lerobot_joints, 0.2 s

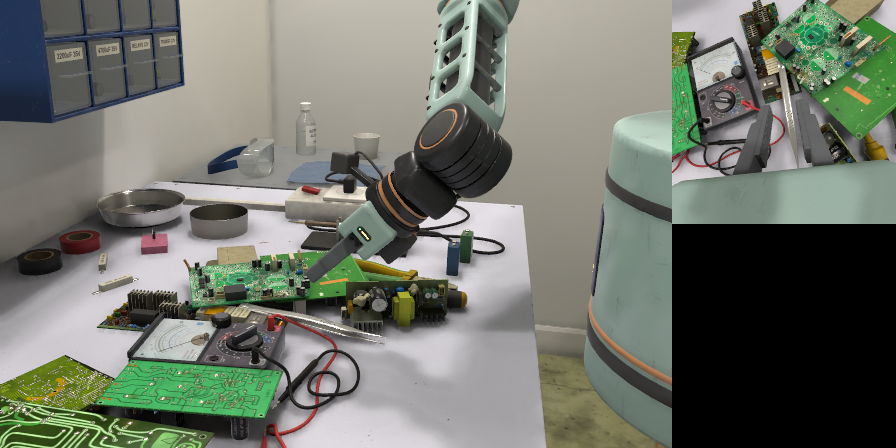R joints 30 86 47 139 10 -75 118, 449 166 77, 69 21 -69, 29 -96 0, 26. Torso joints 225. Camera -27 751 388, 57 -76 -31, -80 -60 0
{"j1.pos": 30.2, "j2.pos": 86.1, "j3.pos": 47.2, "j4.pos": 138.6, "j5.pos": 10.2, "j6.pos": -75.4, "j7.pos": 117.9, "grip.pos": 32, "t1.pos": 224.8}

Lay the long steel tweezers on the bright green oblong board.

{"j1.pos": 30.0, "j2.pos": 86.5, "j3.pos": 46.7, "j4.pos": 136.8, "j5.pos": 9.6, "j6.pos": -73.7, "j7.pos": 117.5, "grip.pos": 27, "t1.pos": 224.8}
